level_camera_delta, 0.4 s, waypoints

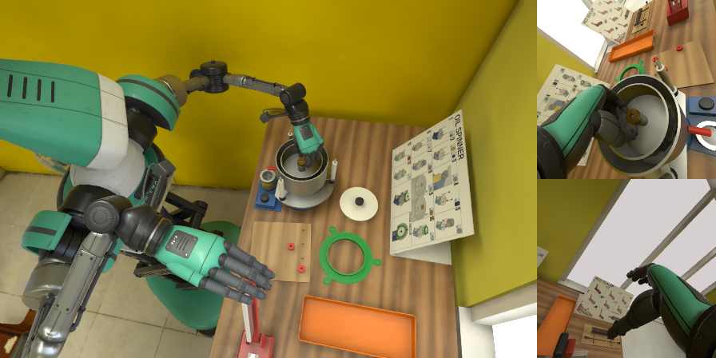R -93 558 148, 46 87 -19, 80 -50 -33, 96, tips 15 -12 123, 21 106 124, 4 106 125, -13 107 122, -28 104 102. L 41 934 606, 0 100 0, -41 0 91, 18, tips 16 -24 124, 15 -71 125, 6 -43 69, -10 -41 60, -22 -40 55. Base. Camera 1129, -7 86 50, 100 8 0

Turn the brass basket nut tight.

R500500500 L490500508500500500501t499500500i500501500m500500502r500501504l500501504 B500500500
